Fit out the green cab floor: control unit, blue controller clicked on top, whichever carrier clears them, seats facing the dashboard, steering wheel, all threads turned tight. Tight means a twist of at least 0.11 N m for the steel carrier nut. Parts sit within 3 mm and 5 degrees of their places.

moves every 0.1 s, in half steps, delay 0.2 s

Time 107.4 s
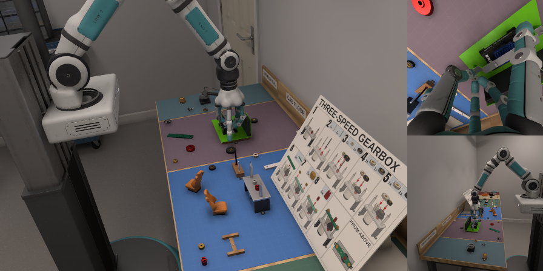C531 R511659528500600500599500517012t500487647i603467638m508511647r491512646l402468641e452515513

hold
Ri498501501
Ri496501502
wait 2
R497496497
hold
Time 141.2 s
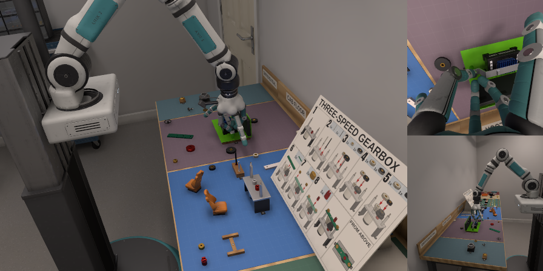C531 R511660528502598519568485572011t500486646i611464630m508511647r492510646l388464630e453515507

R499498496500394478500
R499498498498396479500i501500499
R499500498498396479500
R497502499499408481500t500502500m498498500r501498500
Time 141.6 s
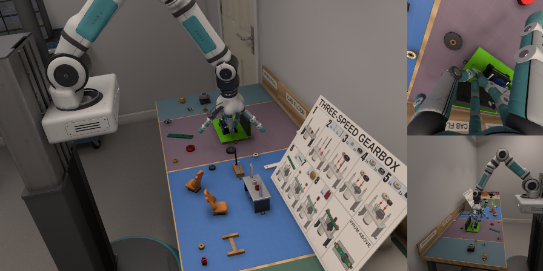C531 R511660528501598519495481598011t500486646i611464631m508511647r492511646l388464630e452515507

R497510499500446489500t500505500m497496500r502496500
R497514499500496500500m496496500
R499510498500550511500t500503500r503496500
R497510499502590516500t500499500m499499499r504495501
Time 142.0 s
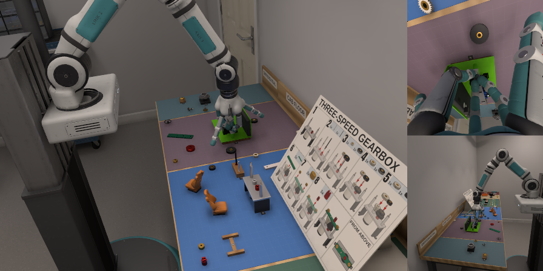C531 R511661528502598519447485583007t500489647i611464631m507510648r493509647l388464630e453515507

R496510501502606521500t500503499m496495497r503497498
R496510501502608523500t500506497i499500500m494493495r503496496l503501502
R496510501502608523500i499500501r503498496l505501504
R494510502502608521500t500506497i498500501m494494496r504497497l506502505
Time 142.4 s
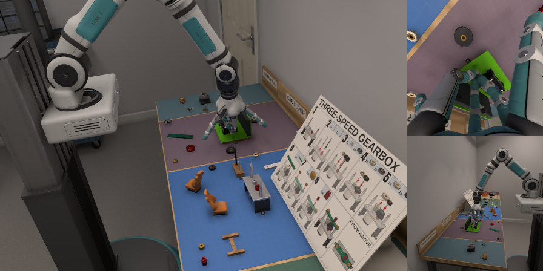C531 R511661528502598519516481597003t500491646i611464631m507508647r494506647l388464630e453516507

R494510502502608521500i499500501m494494496r504497497
R495510504502608521500t500506497r505496497l504502504
R497510503502608523500t500507496i496502503m494493495l505502504
R497510503502608523500t500508496i497501502m493493495r506495497l506502504
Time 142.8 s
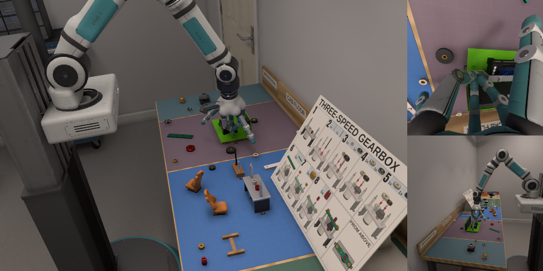C531 R511661527502598519576486564001t500492645i608464633m506507647r494505646l394465635e453515507

R497510503502608521500t500509495i497501502m493492494r506495496l504501502
R495510504502608521500t500510494i495502503r507495496l504501503
R495510504504602520500t500511493i494502504m492492493r507495495l504501503
R495510504503564514500t500512492i494502504m492492493r508494494l505501503
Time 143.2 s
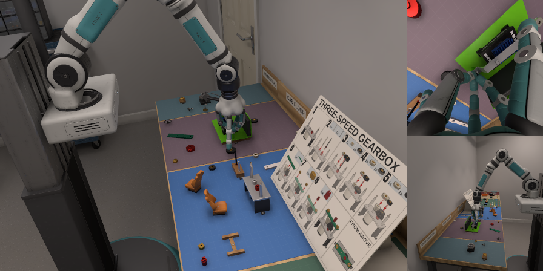C531 R511661527502598518600500491000t500491646i605466636m506505646r494504645l399468639e453515507

R496510506502524506500t500513492i494502504m491491493
R496510506501506502500t500514491i494502504m491491492r509493494
Rt500515491i494502504m491490492l504501502
Rt500516490i495502503m490489491r510492493l504502502
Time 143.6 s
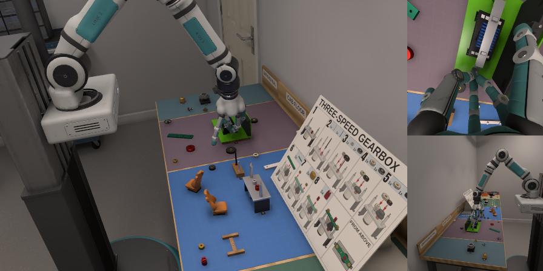C531 R511661527502598519589507454001t500491646i598468641m506505646r493504645l404469642e453516507

R496508506l504502502
R496500506t500511493i503499498m493493494r507495495l497499498
R496492506500494500500t500502497i512496492m498500498r503502499l488496493
R497492503500458494500t500496500i515495490m502505500r500506501l481494487
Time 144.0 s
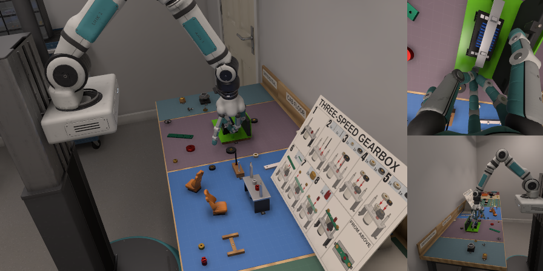C531 R511661527502598519589507454001t500491646i592470644m506505646r493504645l408470644e453515507

R497494503501422485500t500494501i515495489r500506501
R498496501501402480500i511496491l489497491
R499498498500396478500r500502501
R499498496498394479500
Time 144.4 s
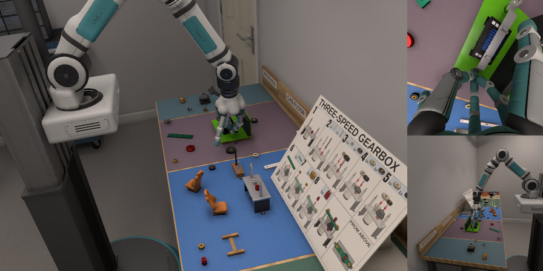C531 R511660528501598519600500491009t500488646i608465634m507510646r492510646l391465632e452515507

R497498497498394479500l499499499
R497498499498394479500
R499500498498394479500
R499500498498394479500
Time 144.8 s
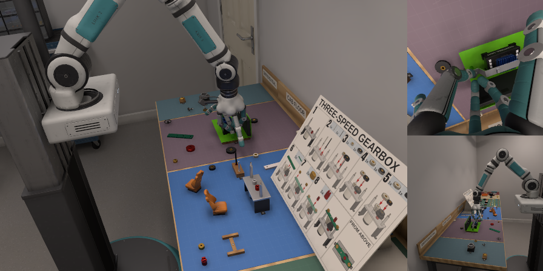C531 R511660528502598519575486565011t500486646i612463630m508511646r492511647l387464629e452515507

R499498498498396479500
R497498499498396479500
R497498499498394479500
R497500499499396481500r501499499
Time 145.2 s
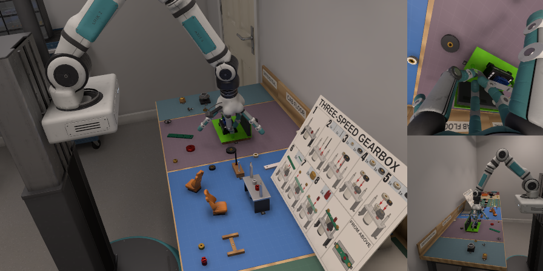C531 R511660528502598519505481598011t500486646i612463629m508511646r492511647l387463629e452515507

R499506496499426486500t500504500m498497500r503496499
R499514496
R499512498500524504500t500501500m497496500r503496500
R497508499501574514500t500498500m499500500r503496500
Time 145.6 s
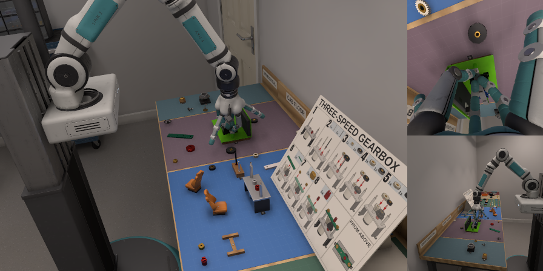C531 R511661528502598519444485582008t500489646i612463629m507510647r493509647l387463629e453515507

R496510501501600519500t500503498m498497498r502498498
R498510501502608521500t500507497i497501503m497496497r502497497l503501503
R497508499502608523500i495502504l505502505
R496508500502608523500t500507497i494502505r502496498l506502505
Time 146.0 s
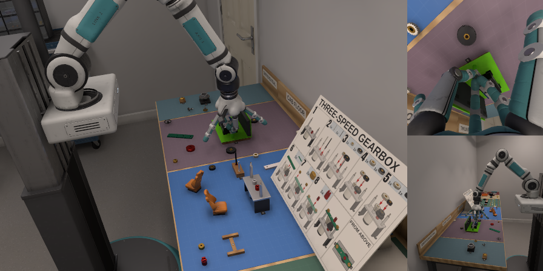C531 R511661528502598519495481598006t500487647i612463629m507509646r495508647l387463629e454516507

R496508501502608521500i495502504l504501503
R495508504502608521500
R497508503502608521500i498501502l503501502
R496510501502608521500
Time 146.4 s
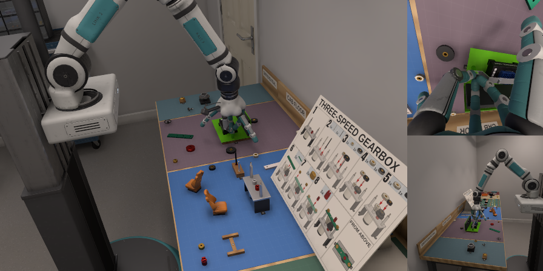C531 R511661527502598519569485571004t500489646i606465634m508507646r495507646l393465634e453516507

R496510501502608523500t500504498i498501502m496497498r502497498
R496510501502608523500t500505497i497501502m495497497r503496497l503501502
R495510504502608521500t500506497i497501502m495497497l503501503
R495508504502584516500t500507496i497501502m494496496r504496497l504502503
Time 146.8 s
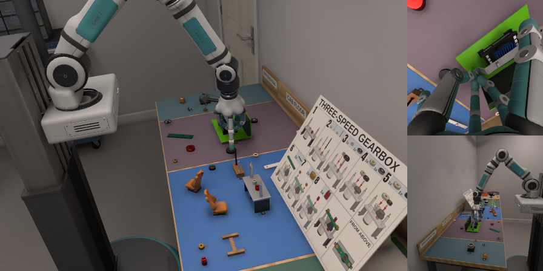C531 R511661527502598519600498500002t500491645i605466636m507506646r495506645l395466636e454516507

R495508504502544510500t500508495i496501502r505495497l504502503
Rt500509495i496501503l503501502
Rt500510494i496501503m494496496r506494496l504501502
Rt500511494i496501502m493495496r506493496l504501502
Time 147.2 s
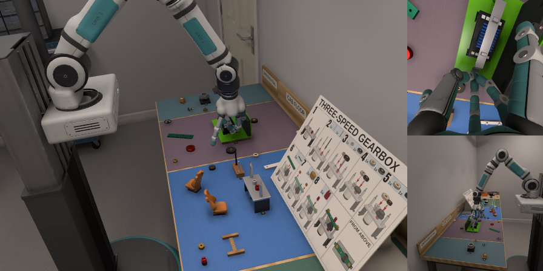C531 R511661527502598519588507454002t500491645i600468639m507505645r494506644l400468639e454516507

R495502504t500509494i498500501m494496496r505494496l502501501
R495492504t500504497i506498496m497500499r502498499l493498496
R497488503500480496500t500498500i513496491m500504501r499503501l486495490
R496490501500442489500t500494502i512496491m501505501r499504501l486495489
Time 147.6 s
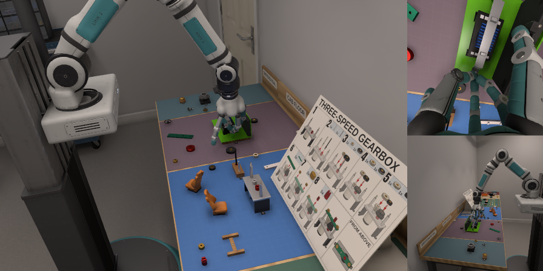C531 R511661528501598519588508454001t500492644i598468641m506506645r493507645l402468640e453515507

R496494500500416483500i511497491l490497492
R499498498499408481500m501503501
R499500498499406481500
R499500498500406483500
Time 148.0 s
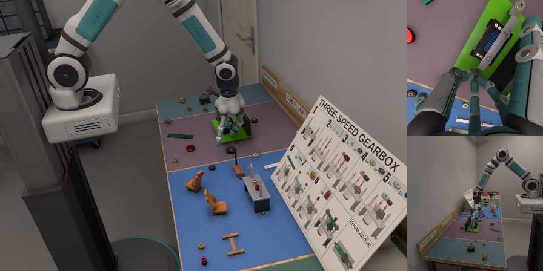C531 R511660528502598519600497506010t500487646i612464630m508510646r492511646l388464629e452514507

R497498499498406484500
R499498498497406482500
R499502498499426486500
R497508497500464494500
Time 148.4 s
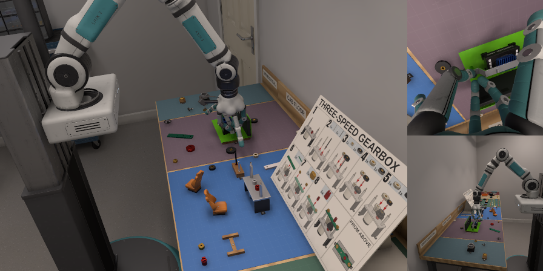C531 R511660528501598519571486569011t500487646i613464629m508511646r492511646l387464629e452515507

R497510499t500503500m498498500r502497500
R499504498m497496500r503496500
Rt500499500
Rt500499500m497496500r500500499
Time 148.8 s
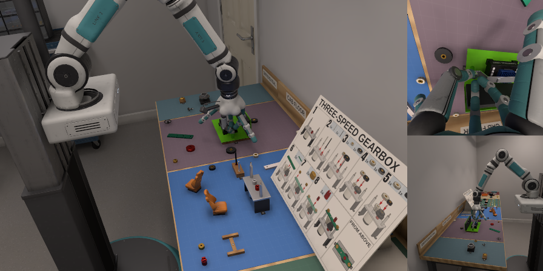C531 R511661528501598519558484580009t500487647i613464629m507509646r492510647l387464629e453515507

Rm495495502
Rt500504498i499500500m495494500r503496498
Rt500506497i497500502m496496495r505494497l502500502
Rt500507497i496501504l503501503
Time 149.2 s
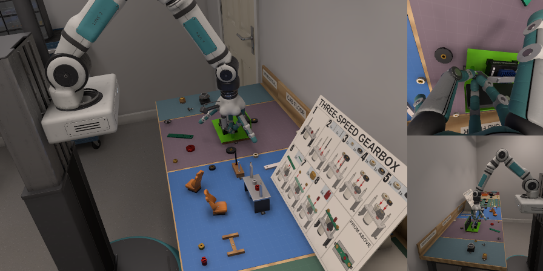C531 R511661528501598519558484580007t500486647i613464629m506506649r492509647l387464629e453515507

R497510499t500505498m497499495r506495497l504501503
R499514498t500504498i495502504m495497496r506495497l504501503
R500522500t500505498i497501503m494496496r506494496l503501502
R498530501t500505497i498501502m493495495l506502504
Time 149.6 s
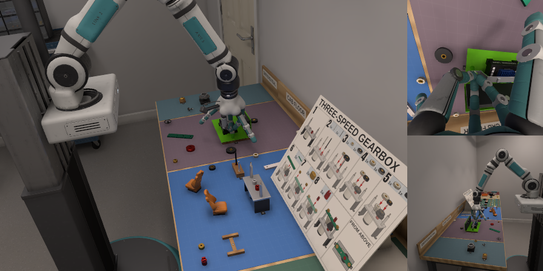C531 R511661528501598519559484580001t500492644i609465633m507505646r494507646l391465633e453516507

R498534501501520504500t500506497i496501503r505492495l505502504
R498534501502558512500t500507496i498501502m492494494r505492495
R498534501501584519500m491494494r505491495l503501503
R498534501501592519500t500508495i498501501m490493493r506490494l505501503
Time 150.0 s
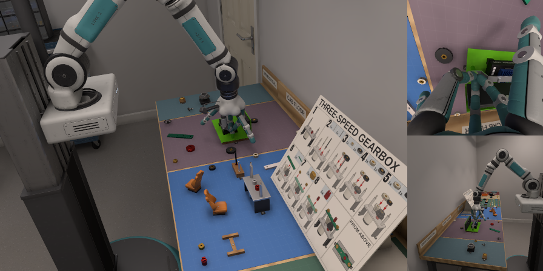C531 R511661528502598519567484573002t500492644i605466636m508504646r496507646l396466636e454516507

R497534503499574515500t500509495i499500500m489493493l505501503
R497532503500538511500
Rt500512493i496501503m488492492r506489493l503501502
Ri494502504r507488493l503501502
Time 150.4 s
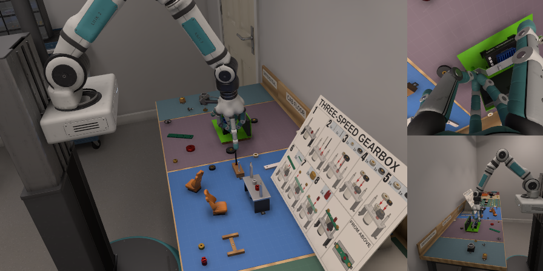C531 R511661527503598519596492525002t500491644i603467637m509503646r497507645l401468640e454516507

Rt500513492m487491491l503501502
R495532504501514504500t500514492i496501503r507487492l503501502
R495532504501536508500t500515491i496501502m486490490r508487491l503501502
R495532504501550513500
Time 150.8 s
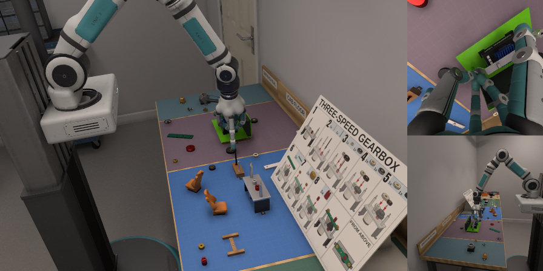C531 R511661527502598519597493523002t500491644i598468640m509503646r497507645l404468641e454516507

R495532504501556513500t500516490m486489489r509486491l503501502
R495532504502544510500t500517489i496501502m485488488r509485490l503501501
R495532504500522506500t500518488i496502502
hold
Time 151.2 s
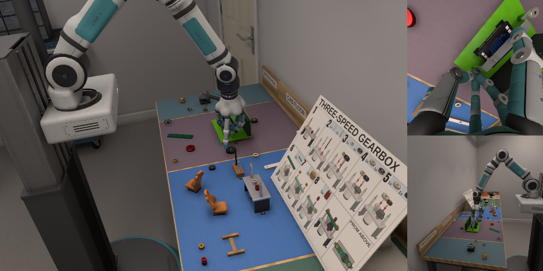C531 R511661527503598519599500488002t500490645i595469642m509503646r497506644l407469643e454516507

Ri497501502l502501501
hold
R495520504t500517489i501500500m488489489r508487491l499500500
R495500504t500509495i510497494m493496495r503494496l490497494
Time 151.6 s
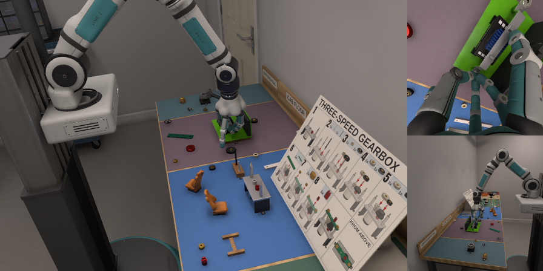C531 R512661527502598519599501483002t500490645i591471645m509503646r497506644l410471645e454516507

R495488504501482497500t500499500i517494489m499504499r497502500l487496492
R495488504501446491500t500496502i516495489m501507501r496505502l483495489
R496492501501422485500t500494503i512496491m501507502l485495489
R497498499500414483500i509497493m500506502l489496491
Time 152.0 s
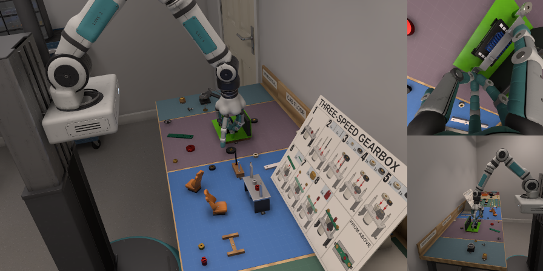C531 R511660528501598519599497510006t500489645i606466635m508507645r493509646l395466636e452515507

R497500497500412483500
R497500497498412484500
R499500498498412484500
R499498498499412481500
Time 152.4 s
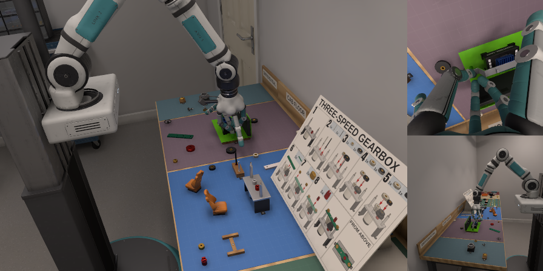C531 R511660528501598519572486568011t500486647i612464630m508511647r492511647l388463629e452515507

R497502499499432486500t500501500r500499500
R497508497500466494500
R499512498t500504500m497497500r502497500
Rt500505500m497496500r503496500
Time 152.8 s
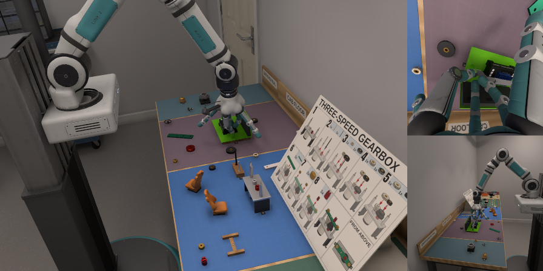C531 R511661528502598519539482590011t500487647i612464630m508510647r492511647l387463629e453515507

Rt500500499m497496500r504496500
Rt500499499m495494501r501499499
Rt500504498m494493500r503496497
Rt500508497i499500500m496496496r504495496l503501503
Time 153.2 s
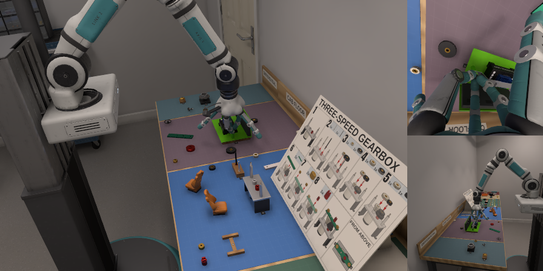C531 R511661528501598519539482590005t500488646i612464630m507507648r493508648l387463629e453515507

R497510499t500509497i498501501m496498494r505495496
R499518498t500507497i498501502m496498494l504502504
R500524500t500506497i499500501m495496495r506495496l506502505
R499530503t500506497m494494495l506502505
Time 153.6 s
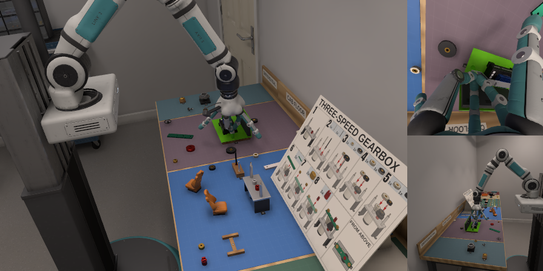C531 R511661527502598519539482590001t500494645i607465634m507507647r494507646l390464632e453515507

R500534504500522504500t500507496i499500500r506493495l506502505
R500534504501558513500i499501501m493493494r506492495l505502504
R500534504503582518500t500508496i499501501m492492494r506491495l504501503
R500534504501592519500t500509495i496501503m490492493r506490494
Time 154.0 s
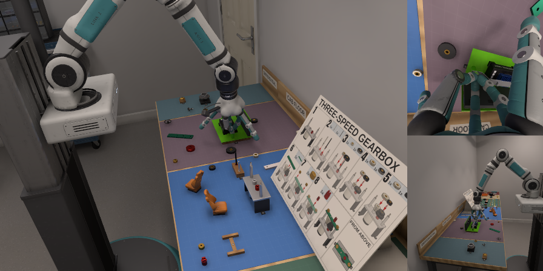C531 R511661527502598519556483581002t500494644i606465635m508506647r495508646l396466637e454516507

R500534504499574515500i497501502m490491493l502501501
R498534505501538508500t500511494m489491492r506489494l502501501
Rt500512493i497501502m488491491r506488493l503501502
Ri495501503m488490491r507488493l504501502
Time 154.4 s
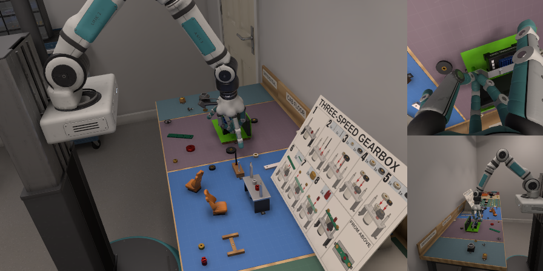C531 R511661527503598519588489545002t500493645i603466637m509505647r496508645l400468639e454516507

Rt500513492i494502504m487489490r507487492l504501503
R500534504500514506500t500514491i495502503l504501502
R500534504502536510500t500515490i495502503m486488489r508486491l503501502
R498534505501550513500
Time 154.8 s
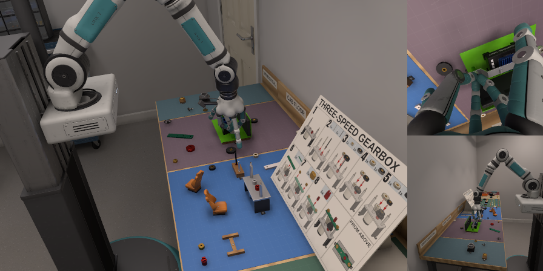C531 R511661527502598519592491539002t500493645i598468641m509505647r496508645l404469642e454516507

R498534505501556513500t500517489i495501503m485487488r509485490l503501501
R498534505502546510500
Rt500519487i496501502m484487487r509484489l503501502
hold
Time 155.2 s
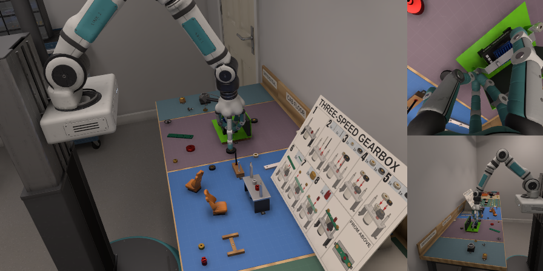C531 R511661527502598519600496508002t500493645i593469643m509505647r497508645l407470643e454516506

R498534507499502503500i498501501l503501501
Ri498501501l502501501
hold
hold
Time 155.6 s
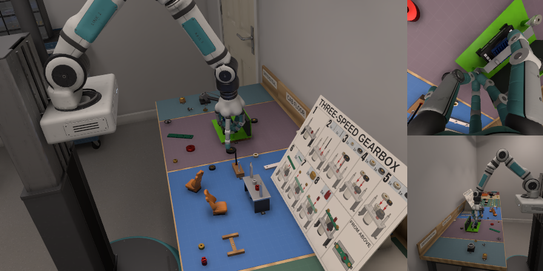C531 R511661527502598519600497506002t500493645i590471645m509505647r497508645l410471645e454516507

R498534505500522506500
R498534505501538508500
R498534505500528506500
hold
